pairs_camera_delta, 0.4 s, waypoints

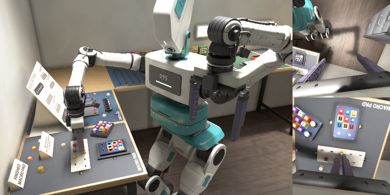R -282 219 1059, 1 90 43, 28 41 -87, 10. L 185 77 680, 1 90 43, 65 32 -69, 128. Base. Camera 1492, -1 -90 -43

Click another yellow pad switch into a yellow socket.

R: position x=+0 y=+8 z=+3 rotation rx=-0.1 ry=+0.0 rz=+0.0 grip=+1 | L: position x=+0 y=+0 z=+0 | base forward=+0 left=+0 turn_left=+0.0
